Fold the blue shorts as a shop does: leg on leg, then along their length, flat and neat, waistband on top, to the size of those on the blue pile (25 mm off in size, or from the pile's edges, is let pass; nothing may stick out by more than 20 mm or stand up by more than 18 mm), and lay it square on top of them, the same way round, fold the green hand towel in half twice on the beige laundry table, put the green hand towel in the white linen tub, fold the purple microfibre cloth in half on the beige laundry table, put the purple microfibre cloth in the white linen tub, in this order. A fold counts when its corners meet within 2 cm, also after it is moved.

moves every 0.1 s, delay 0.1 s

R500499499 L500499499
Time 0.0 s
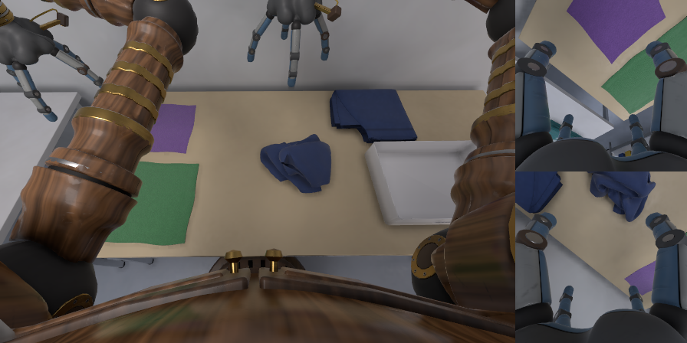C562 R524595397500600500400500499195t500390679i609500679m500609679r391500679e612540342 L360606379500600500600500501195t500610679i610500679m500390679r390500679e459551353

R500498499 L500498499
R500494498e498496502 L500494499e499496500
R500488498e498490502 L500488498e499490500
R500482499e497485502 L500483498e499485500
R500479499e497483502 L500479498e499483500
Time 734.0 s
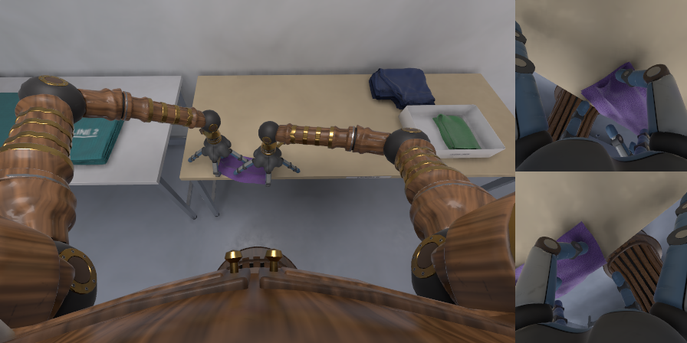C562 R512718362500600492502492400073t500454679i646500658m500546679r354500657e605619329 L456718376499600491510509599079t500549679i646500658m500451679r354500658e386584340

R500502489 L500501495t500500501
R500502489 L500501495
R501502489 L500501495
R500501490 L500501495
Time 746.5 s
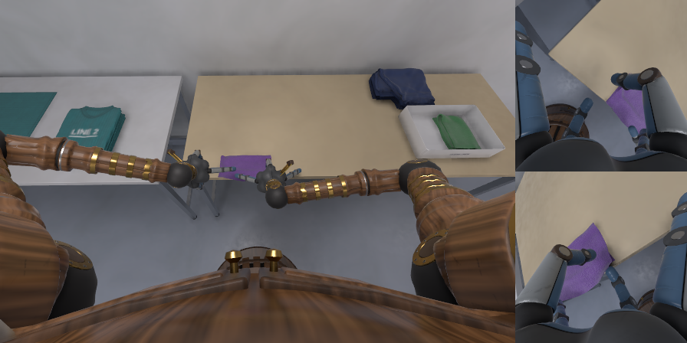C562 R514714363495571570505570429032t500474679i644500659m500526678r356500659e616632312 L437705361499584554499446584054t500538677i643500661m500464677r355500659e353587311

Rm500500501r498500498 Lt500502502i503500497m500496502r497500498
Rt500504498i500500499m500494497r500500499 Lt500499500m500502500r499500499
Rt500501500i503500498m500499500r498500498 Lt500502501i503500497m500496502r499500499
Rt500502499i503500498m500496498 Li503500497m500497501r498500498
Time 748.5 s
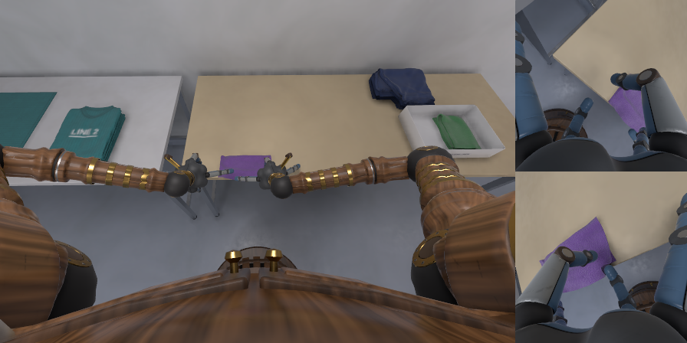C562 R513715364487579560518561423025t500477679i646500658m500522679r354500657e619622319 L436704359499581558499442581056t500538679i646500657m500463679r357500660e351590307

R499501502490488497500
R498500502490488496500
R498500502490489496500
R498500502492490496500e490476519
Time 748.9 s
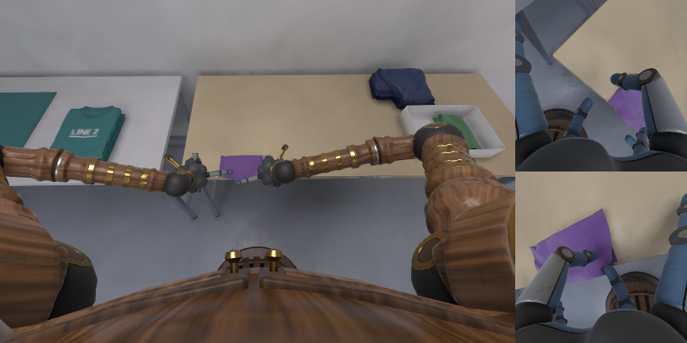C562 R511716364482588545535548420025t500477679i646500658m500522679r354500657e618609328 L436704359499581558499442581056t500538679i646500657m500463679r357500660e351590307

R498500501493491497500
R499500500495494498500
hold
hold
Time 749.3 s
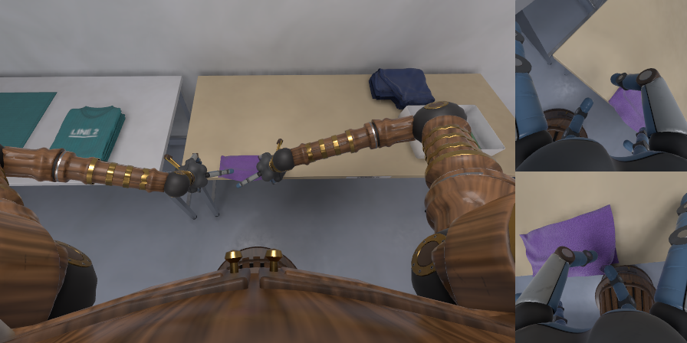C562 R510716365481593533548538421025t500477679i646500658m500522679r354500657e614600335 L436705359499581558499442581056t500538679i646500657m500463679r357500660e351590307

R501500499500500500500
hold
R501499500
Rt500502500m500498500
R501500498t500503499i499500501m500496499r501500501
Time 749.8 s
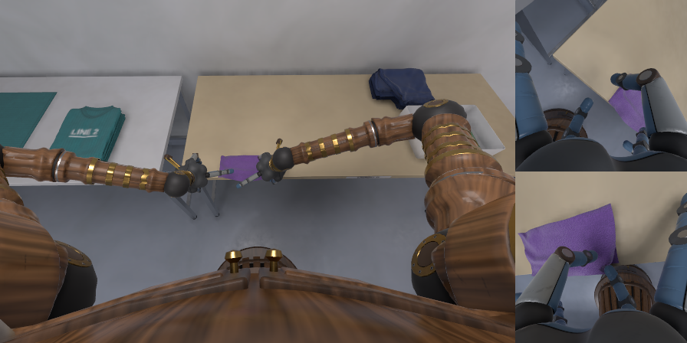C562 R510716365481593532548537421025t500477679i646500658m500522679r354500657e614600335 L436704359499581558499442581056t500538679i646500657m500463679r357500660e351590307

Rt500502500i500499500m500498500r500501500
R501500497t500501500i500499500m500499500r500500501
R501500497t500504498i497500502m500495497r503500503
R501501497t500504500i500501500m500496500r500499500
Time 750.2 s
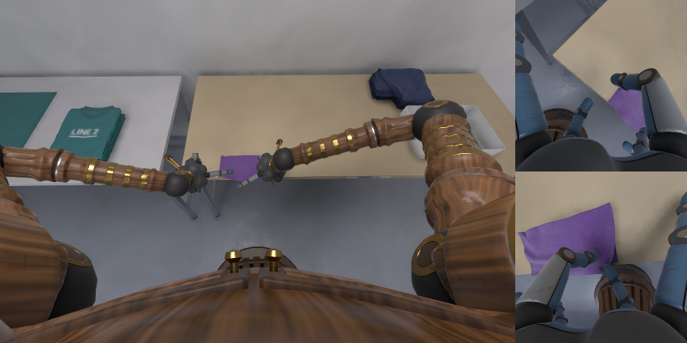C562 R511717364481593532548537421020t500480678i646499658m500520678r354500657e614600335 L436704359499581558499442581056t500538679i646500657m500463679r357500660e351590307

R501501497m500497501r500500499
R501501496t500502502
Rt500504501m500496501
R502500497t500505500m500495500
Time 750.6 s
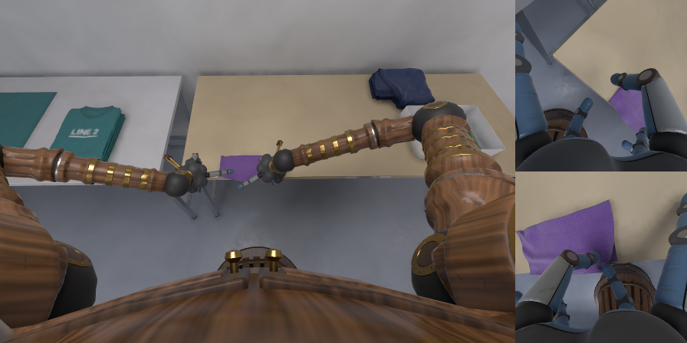C562 R511717363481593532548537421012t500484679i646500658m500516679r359500662e614601335 L436704359499581558499442581056t500538679i646500657m500463679r357500660e351590307

R502500497t500506500m500495500
R502500497t500506500m500494500
Rt500506500m500494500
Rt500507500m500493501
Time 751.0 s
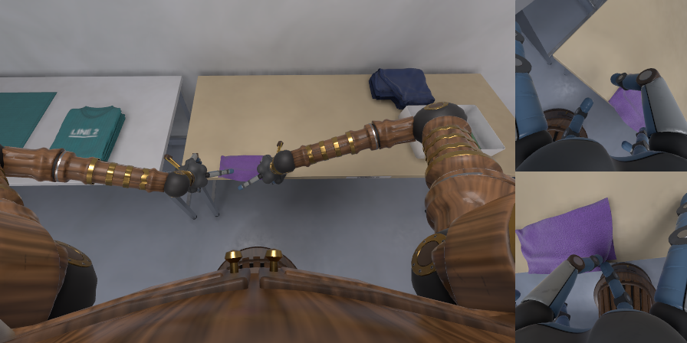C562 R511717362481593532548537421001t500491680i646500658m500511680r360500662e615601334 L436704359499581558499442581056t500538679i646500657m500463679r357500660e351590307

Rt500508499m500491499
Rt500508497m500490496
Rt500511493i496500504m500483492r497500497
Rt500515491i493500506m500477488r501500501
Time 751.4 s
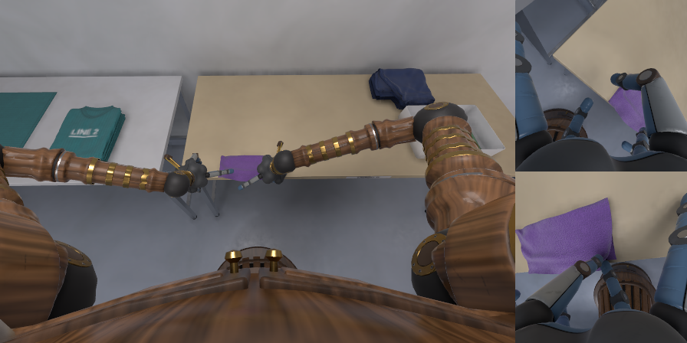C562 R511717362481593532548537421000t500492682i646500658m500510683r360500662e615601334 L436704359499581558499442581056t500538679i646500657m500463679r357500660e351590307

Rt500516491i492500506m500476487r505500504
Ri492500506r506500505
Ri492500506r506500504
Ri492500505r504500503
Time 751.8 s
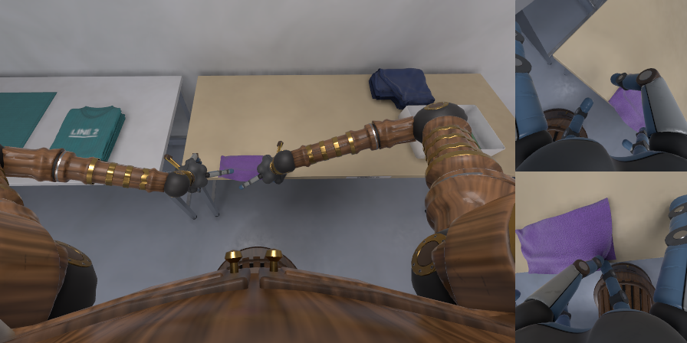C562 R511717362481593532548537421000t500494681i636500666m500510683r366500668e615601334 L436704359499581558499442581056t500538679i646500657m500463679r357500660e351590307

Ri492500505r504500502
Ri492500505r505500503
Ri492500505 L500499499
R499495501498500499500i491500505r505500503 L496499499
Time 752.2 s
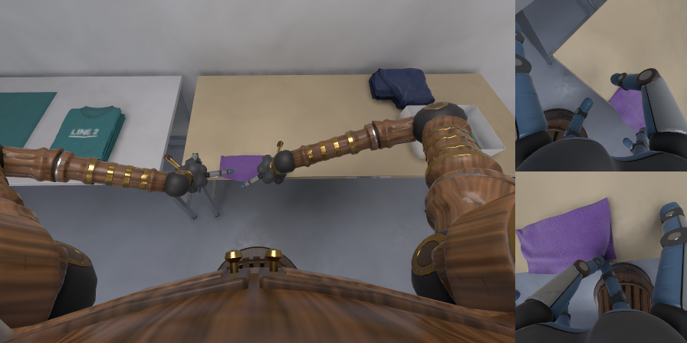C562 R511717362481593532548537421000t500495680i626500672m500510683r372500671e615601334 L436704359499581558499442581056t500538679i646500657m500463679r357500660e351590307

R498491504497500498500i494500503r505500503 L491500498501500500500
R497488505497500498500i496500502 L488500498
R495487505496500498500i497500501m500478488 L487499498t500499500m500501500r498500498
R495486506495500497500r502500501 L487499498501500500500m500500501r496500496e490501483
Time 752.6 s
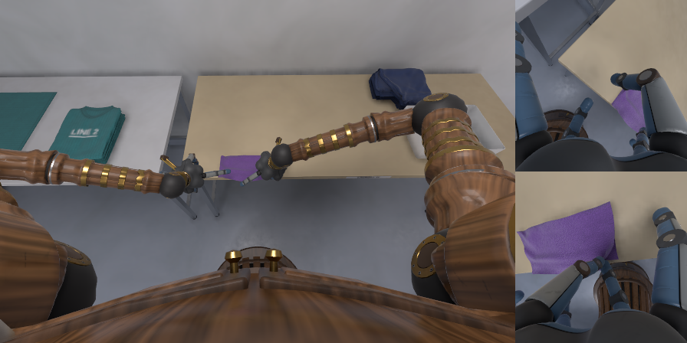C562 R510714364483595528549533419000t500496680i619500676m500509683r377500674e613597338 L432705359499581559499441581056t500538679i646500657m500463679r357500660e349589305

R495486507495500496500i497500501 L486499498m500500501e487508474
R495486509495500496500 L485499498501500500500m500499500e489503479
R494486509494501497500r501500500 L486499498m500500499e492498486
R495486511494501497500 L487499498501500500500r497500497e493499486
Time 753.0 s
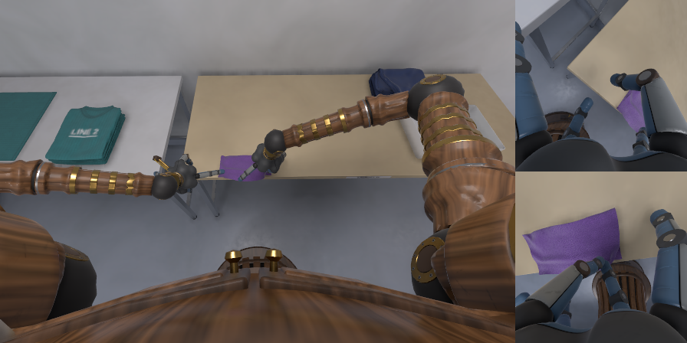C562 R508708368489597521550524417000t500496680i616500677m500509683r378500675e607589344 L426704359499580560498440580055t500537679i646500657m500462679r357500660e344589296

R496488512494501496500r502500500 L488499498m500501500e493501484
R495489512495501497500r503500501 L488499498501500501500
R495490511495501497500t500498499i509500496m500497496r496500498 L490499499
R496492512495501497500t500497499i518500490r486500492 L495499499501500500500r497500497
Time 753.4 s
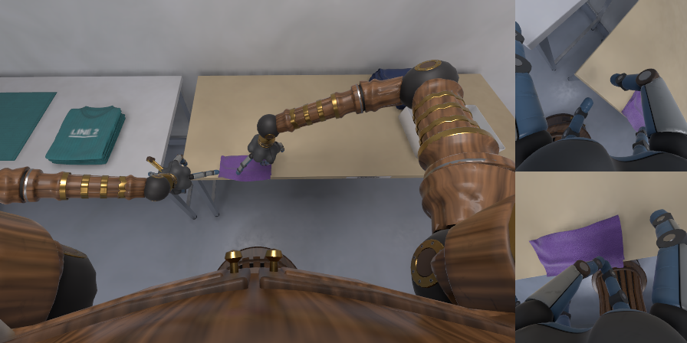C562 R506703373493599512549514414000t500496680i616500677m500509683r381500676e601582348 L420705358499579561499439579054t500537679i646500657m500463679r358500661e340589289

R496492512496501498500i521500487m500498496r481500488
R497494511496500498500t500500499i517500488m500496496r483500489
R498495509497500498500t500502499m500494496 L501499499r497500497
R499497505t500503498i503500498m500492496r498500498
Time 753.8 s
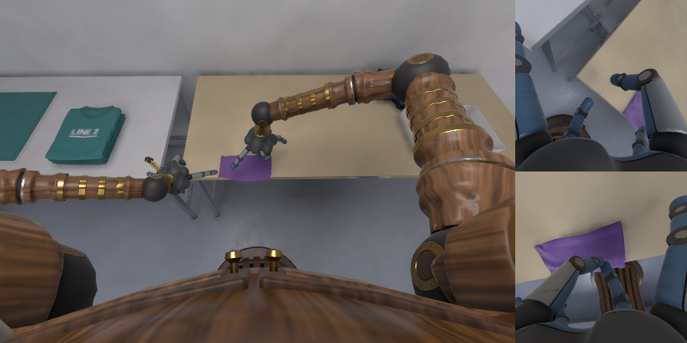C562 R504700378497600505549506413000t500493679i638500664m500510680r360500663e595580350 L419704358499579561499439579054t500537679i646500657m500463679r359500662e339588288

Ri497500503r501500500 Lr497500497
R501500498500500500500i495500504r502500501 Lr497500497
Ri494500505m500493496r498500499 Lr494500494
Rt500502499i495500503
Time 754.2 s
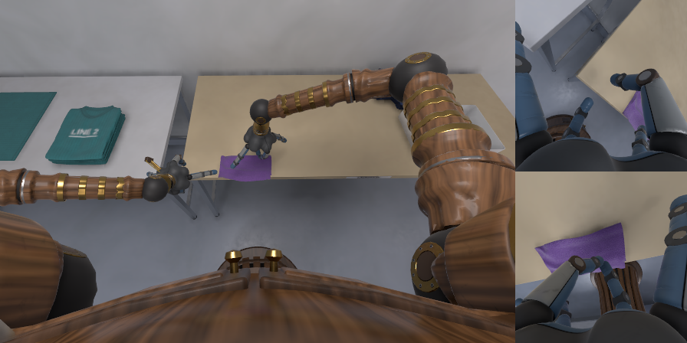C562 R504700379498600504549505413000t500494678i637500665m500509680r365500667e594580351 L419704358499579561499439579054t500537679i646500657m500463679r361500664e340588288

R502501495502502501500r497500497
R503503490505504502500i499500500m500494496r499500499
R503504487506504503500t500499499i504500497m500497497r497500498
R503504487506504503500t500497499i509500494m500500498r494500495e507503497
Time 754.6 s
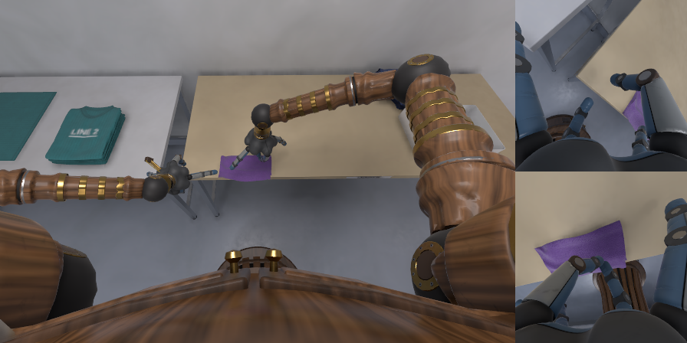C562 R504701376496600509545510411000t500494678i633500667m500509680r362500664e596581350 L419705358499579561499439579054t500537679i646500657m500463679r360500663e340588288

R503505486507505503500t500491500i510500492m500507499r493500494
R503506485508505503500t500494501i509500493m500504500
R503506485508505504500t500493501m500507501
R504506485508506504500t500495501m500505501
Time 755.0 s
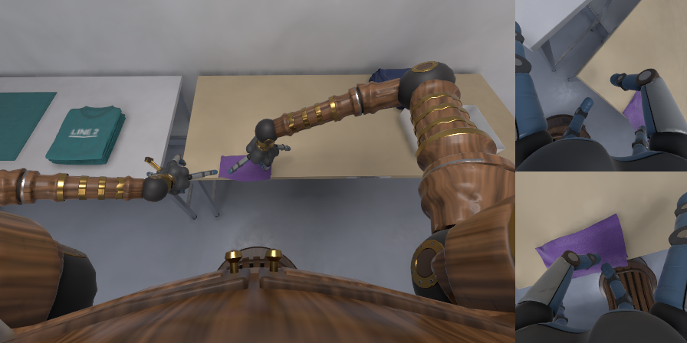C562 R505704371493598520538522410008t500486678i645500659m500514679r355500658e600583348 L419705358499579561499439579054t500537679i646500657m500463679r360500663e340588288

R504507484508506504500m500505500
R504508484509506503500t500497500
R504508484509506503500t500497500m500503500
R504508484510506503500m500503500
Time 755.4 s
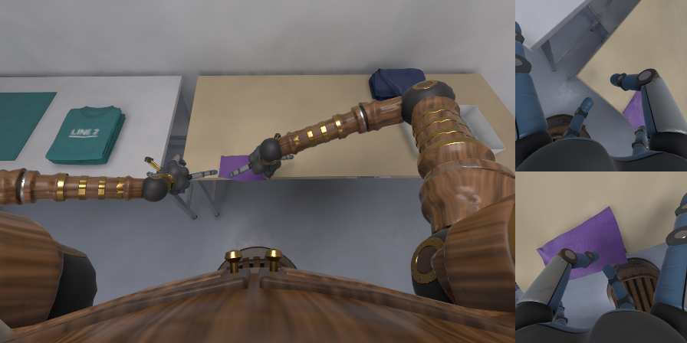C562 R506707365490594533528535411018t500481679i646500658m500519679r354500658e605592343 L419705358499579561499439579054t500537679i646500657m500463679r360500663e339588288

R504508484510507502500t500498500m500503500
R504508485510507502500t500498500m500503500
R504509487510506502500t500497500m500503500
R503509488509506502500
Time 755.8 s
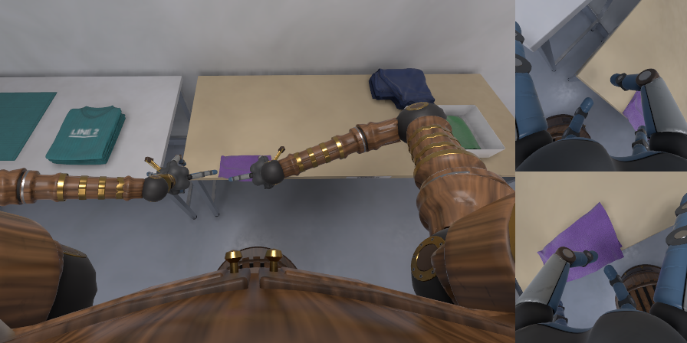C562 R507710359491587548518549414024t500478679i646500658m500522679r354500658e607604338 L419705359499579561499439579054t500537679i646500657m500463679r360500663e339588288

R503510490509506502500t500496500m500505500
R503510492510505502500m500503500
R502510493510505501500t500495500m500506500
R502511494509504501500t500497500m500503500
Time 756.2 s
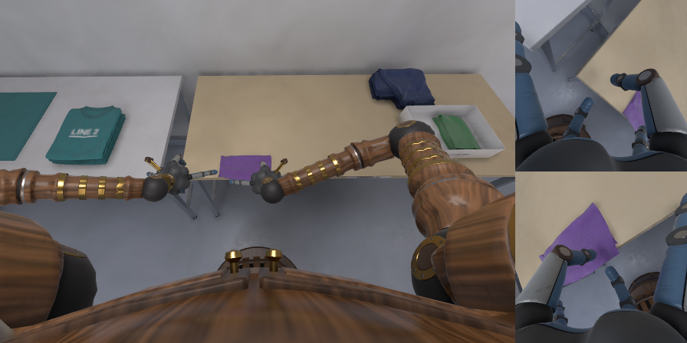C562 R508715356494580560509561421033t500474679i646500658m500526679r354500658e606615332 L419705359499579561499439579054t500537679i646500657m500463679r360500663e339588288

R501514500509503501500t500494500m500506500
R501516506508502501500t500497500m500503500
R500511511505501501500t500495500m500505500
R500503514502500500500
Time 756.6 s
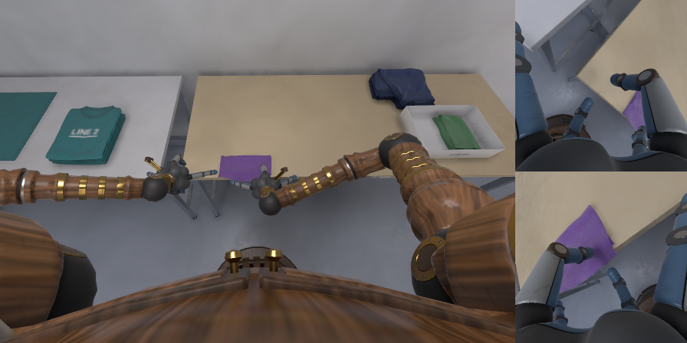C562 R508721358495572569505570428043t500468679i646500658m500531679r354500658e602623329 L419705359499579561499439579054t500537679i646500657m500463679r360500663e339588289

R500497512
R501495507t500501500m500499500
R502493502t500504499i499500501m500494498r502500501
R501492500498500500500t500502500i500499500m500498500r500500499
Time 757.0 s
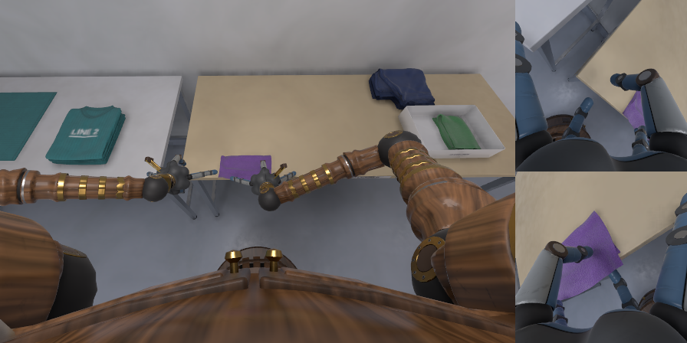C562 R508720362496571570505570429047t500466679i646500658m500533679r355500658e602622330 L419705359499579561499439579054t500537679i646500657m500463679r360500663e340588288

R501492499497500500500t500501500m500499500r499500499
R500492500496500500500t500504498i498500502m500495498r502500502
R501493502494500500500t500503501i500500499m500498501r499500500
R501494503493500499500t500501499i500501500m500498499r501500501
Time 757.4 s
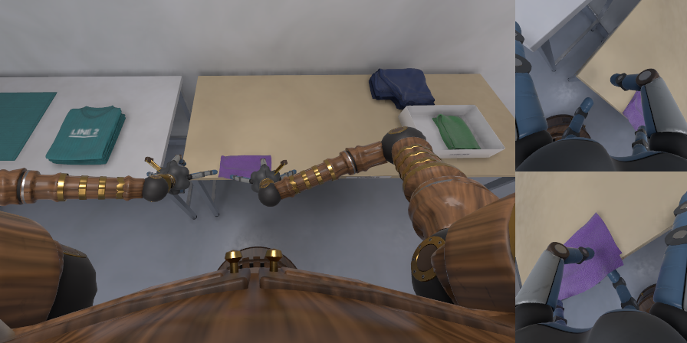C562 R508717363496575566505566425038t500470677i645500659m500529677r356500659e603619331 L419705359499579561499439579054t500537679i646500657m500463679r360500663e339588288

R501494504493500499500t500499501i502500498m500501501r499500499
R500495504494500500500t500504501m500497501r499500499
R500496505494500500500t500503501m500498501
R501498504493500499500t500505500m500496500
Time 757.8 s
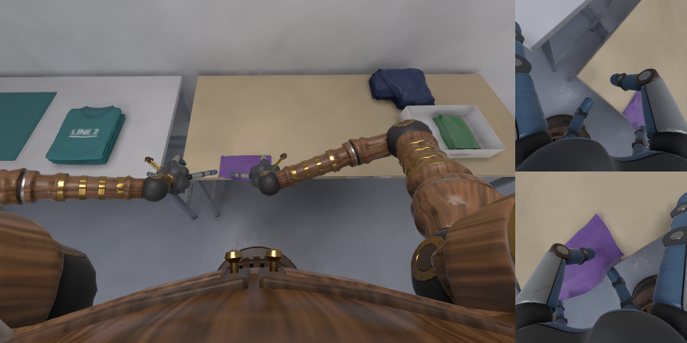C562 R508715364496581558506559419035t500472679i644500660m500528679r355500658e604615333 L419705359499579561499439579054t500537679i646500657m500463679r360500663e339588288

R501499503494500500500t500502499i502500498m500497499
R501500502495500500500t500505498i500500499m500493497r504500503
Rt500501500i503500497m500499500r501500500
Rt500503499i503500498m500496498r501500501
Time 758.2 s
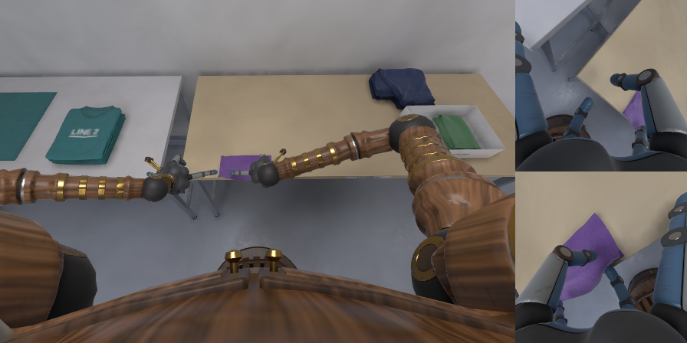C562 R508715366497586551506552414025t500477678i641500662m500522677r356500659e605612335 L419705359499579561499439579054t500537679i646500657m500463679r360500663e339588288

Rt500506497i500501500m500492496r504500504
Rt500499500i504500496m500501500r498500499
Rt500501500i501500499m500498500r501500501
Rt500504499i495500504m500495498r504500503
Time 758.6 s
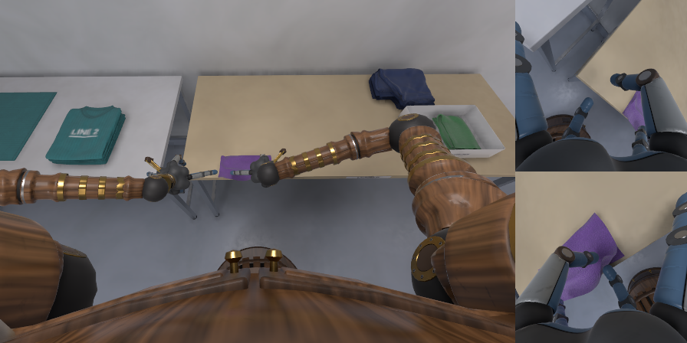C562 R508715366497586551506551414020t500479677i643500660m500519676r356500659e605611335 L419705359499579561499439579054t500537679i646500657m500463679r360500663e339588288

Rt500507497i492500506m500491496r508500506
R502500499t500496502i503500497m500505503r496500496
Ri507500494m500509505
hold
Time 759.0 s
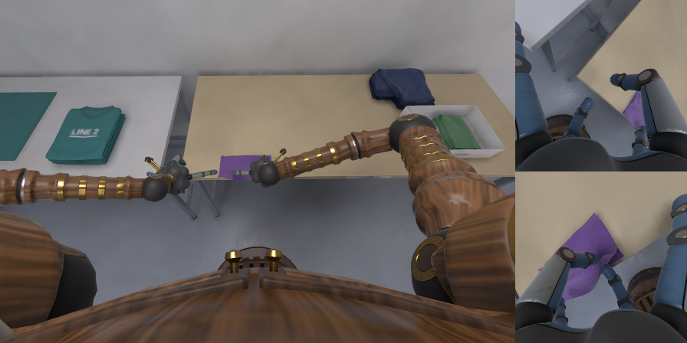C562 R508715366497586551506551414017t500481677i641500661m500517676r359500661e605611335 L419705359499579561499439579054t500537679i646500657m500463679r360500663e339588288

Rt500498501
hold
hold
R500500501495498499500
R499500503490496499500
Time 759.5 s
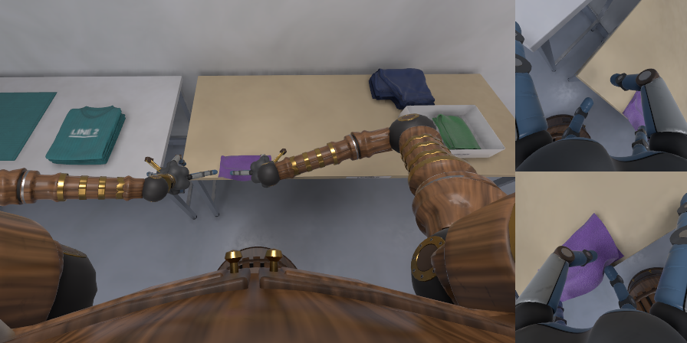C562 R508715366497586551506551414026t500477679i646500658m500523679r354500657e605611335 L419705359499579561499439579054t500537679i646500657m500463679r360500663e339588288

R499500503487495499500
R500501503486494498500
R500501504485494498500
R499501503484494497500
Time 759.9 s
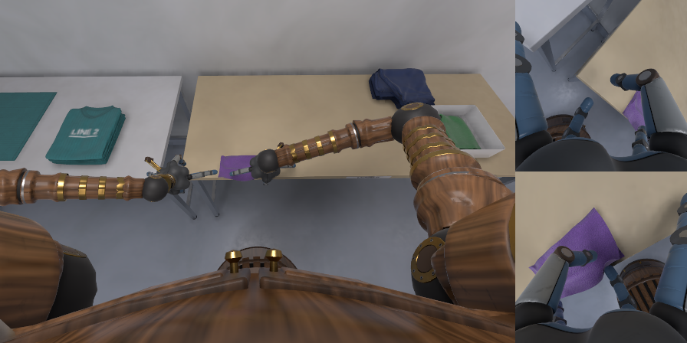C562 R508716367496594535514535407026t500477679i646500658m500523679r354500657e604604339 L419705359499579561499439579054t500537679i646500657m500463679r360500663e339588288

R498501503484494497500
R498501503485494497500
R499501503487495497500
R500501501489496497500t500502500m500498500
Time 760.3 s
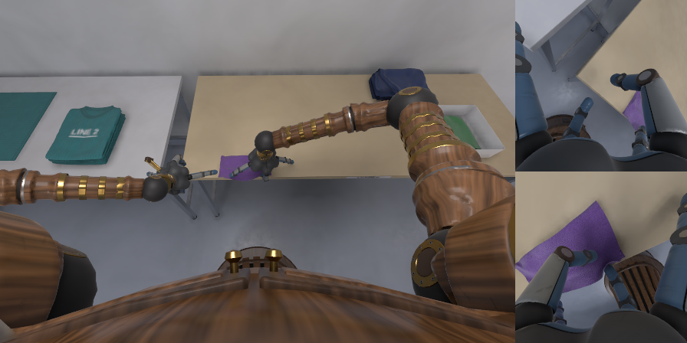C562 R507717368498599512524512404026t500477679i646500658m500523679r354500657e598597345 L419705358499579561499439579054t500537679i646500657m500463679r360500663e340588288

R501500499494498499500t500503499i499500501m500495498r501500501
R501499497498499500500t500502500i501500500m500498500r499500500
R502500497t500501500m500499500
R502500497t500504498i496500503m500494497r504500504
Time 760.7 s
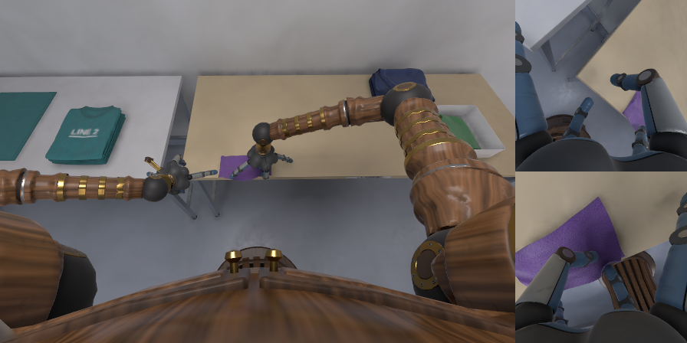C562 R507718367500600501528501404021t500479678i646500658m500520678r354500657e595596346 L419705358499579561499439579054t500537679i646500657m500463679r360500663e340588288

R502499497t500504500i499500500m500496500r501500501
R502499497t500503501
R502500497t500502501m500499502
R501500497t500504501m500497501
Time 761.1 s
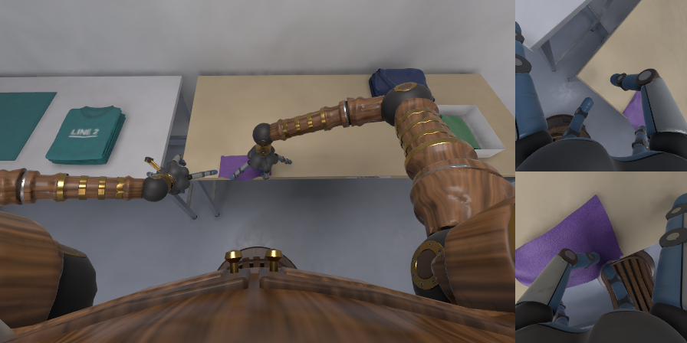C562 R507718366500600501528501404014t500483678i640500662m500517678r356500659e596596346 L419705358499579561499439579054t500537679i646500657m500463679r360500663e340588288

R501499497t500504500m500496500r498500498
R502499497t500505500m500495500
R502499497t500505500m500495500
R501499497t500505500m500495500
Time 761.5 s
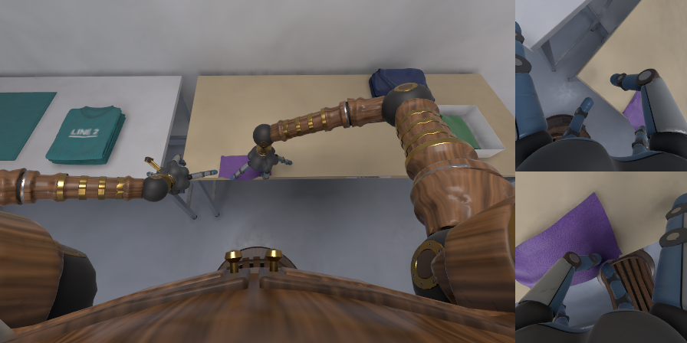C562 R507718365500600501528501404006t500488679i640500662m500513679r356500660e596596346 L419705358499579561499439579054t500537679i646500657m500463679r360500663e340588288

Rt500505500m500494500
Rt500506500m500493501
Rt500507500m500492500
Rt500509498m500490496r498500498
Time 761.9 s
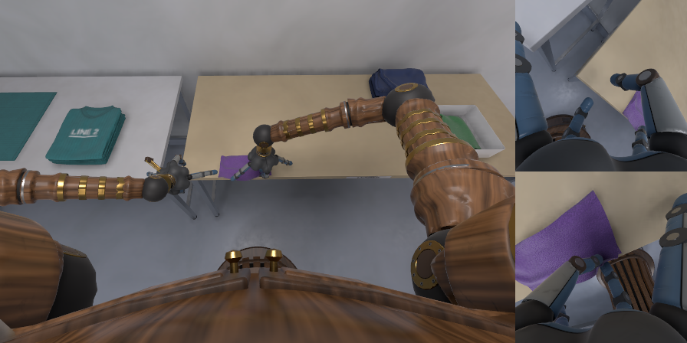C562 R507718365500600501528501404000t500491681i640500662m500510682r356500660e596596346 L419705358499579561499439579054t500537679i646500657m500463679r360500663e339588288

Rt500513492i503500498m500481491r501500500
Rt500519488i499500501m500472485r504500504
Rt500520487i494500504m500469483r507500506
Ri491500507r507500505
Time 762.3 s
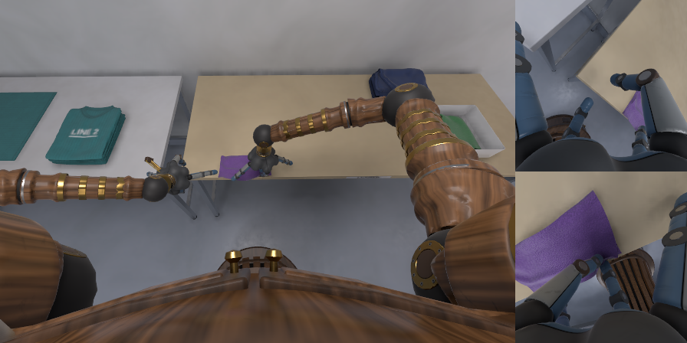C562 R507718365500600501528501404000t500491682i641500662m500508683r360500663e596596346 L419705358499579561499439579054t500537679i646500657m500463679r360500663e339588288

Ri492500506r507500505
Ri492500505r507500505
Ri495500504r507500505
R501496500501499500500i495500503r505500503
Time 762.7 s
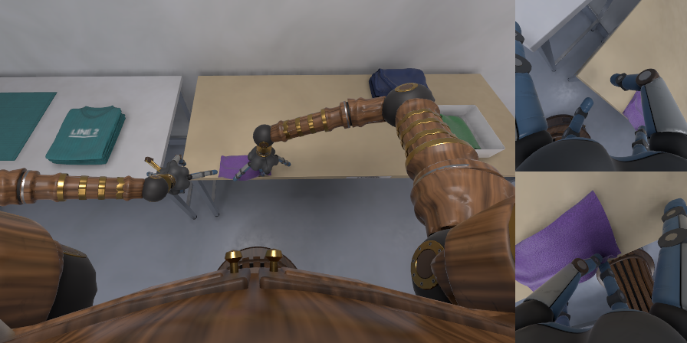C562 R507718365500600501528501404000t500490682i631500670m500506682r368500669e596596346 L419705358499579561499439579054t500537679i646500657m500463679r360500663e339588288

R500492500i495500503r501500501
R500490501501499501500i497500502r499500499
R499490502501498501500i497500502
R499489503501498500500i498500501
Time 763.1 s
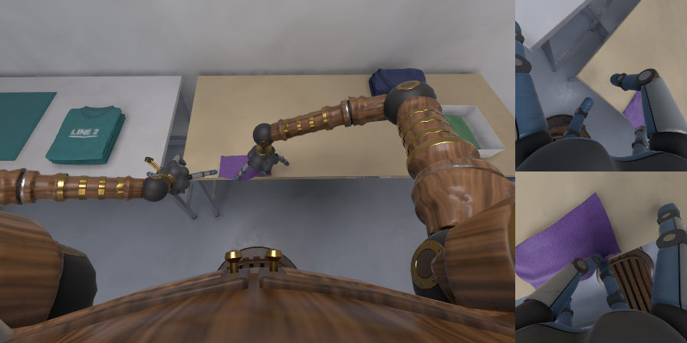C562 R507715366500600503529503404000t500490682i625500673m500506682r375500674e597594346 L419705358499579561499439579054t500537679i646500657m500463679r360500663e340588288

R498489503500498500500i500500499
R498491504i500500499
R499493504500499500500i498500501
R500496502500499500500i494500503
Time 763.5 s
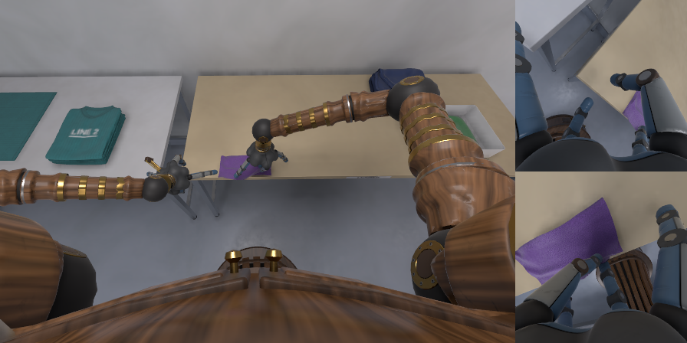C562 R506711367499600503532503405000t500490682i624500673m500506682r376500674e597592347 L419705358499579561499439579054t500537679i646500657m500463679r360500663e340588288

R500498500
hold
Ri497500501
R501499499
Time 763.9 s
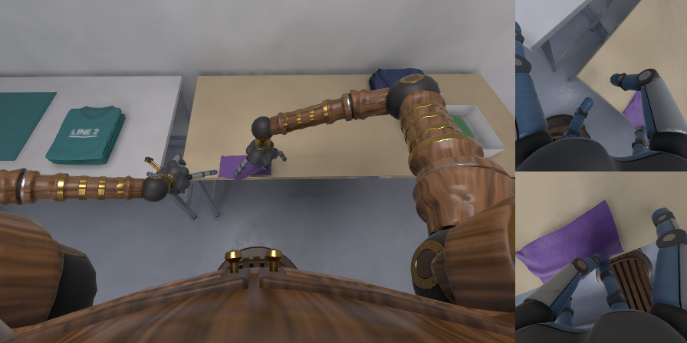C562 R506710368499600503533503406000t500490682i618500676m500506682r376500674e597591347 L419705358499579561499439579054t500537679i646500657m500463679r360500663e339588288

R500495501
R499491504499499500500i499500500
R498489506498499499500
R497490507498499499500
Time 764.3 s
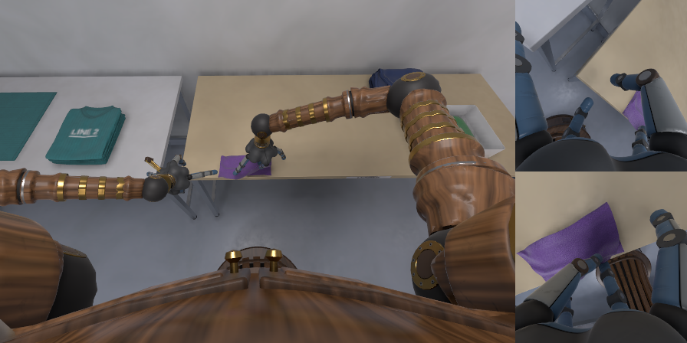C562 R505708370499600502533502406000t500490682i615500677m500506682r376500674e596590348 L419705358499579561499439579054t500537679i646500657m500463679r360500663e339588288

R496491509498499499500
R496491511498499499500
R495492512497499499500
R495493514496499499500
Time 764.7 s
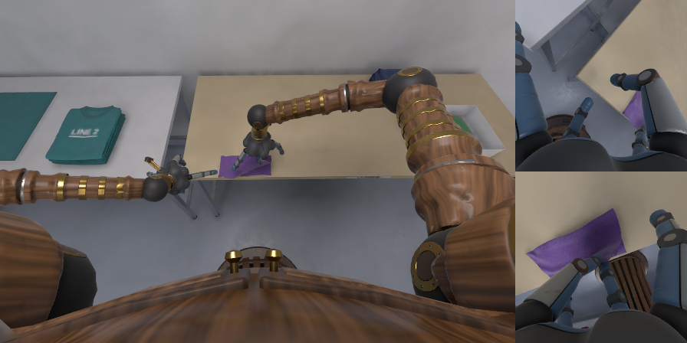C562 R503704374501600499535498406000t500490683i615500677m500506682r376500674e593588349 L419705358499579561499439579054t500537679i646500657m500463679r360500663e340588288

R495495516496499499500e483499505
R497497517496500498500e482499505
R497501516496500498500e480503504
R498504516496500498500
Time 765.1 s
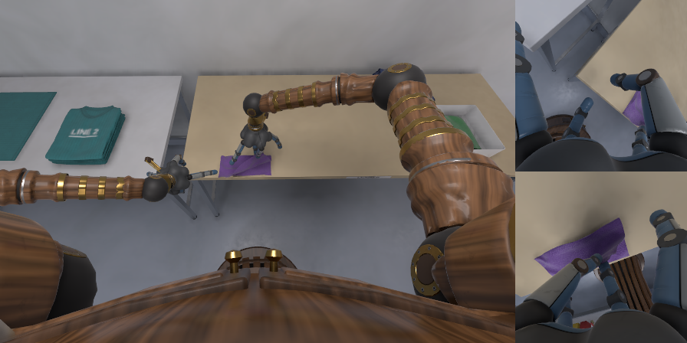C562 R501702381504600492535491407000t500490683i615500677m500506682r376500674e587587351 L419704358499579561499439579054t500537679i646500657m500463679r360500663e340588288

R499505514497500499500
R501506512498500499500
R502508510
R502510507500500500500
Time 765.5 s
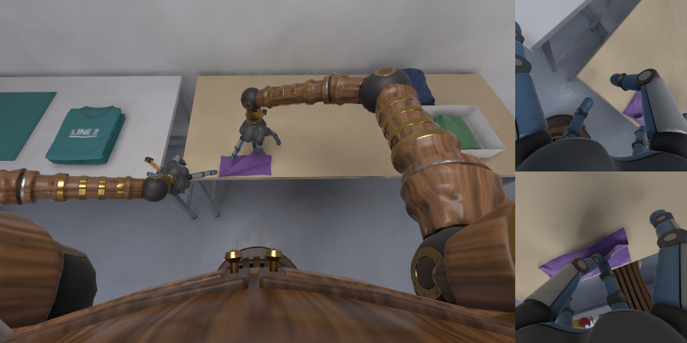C562 R501705388506599487535486408000t500490683i615500677m500506682r376500674e581590352 L419705358499579561499439579054t500537679i646500657m500463679r360500663e340588288

R503510505
R503508504
R502505502
hold
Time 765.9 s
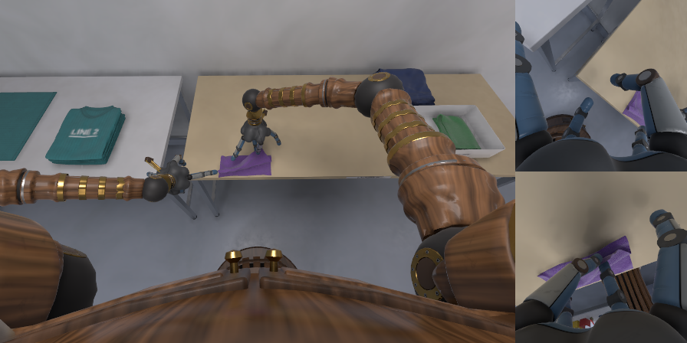C562 R502710390506599487536486408000t500490683i615500677m500506682r376500674e578593351 L419705358499579561499439579054t500537679i646500657m500463679r360500663e340588288

hold
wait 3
R501498499
hold
hold
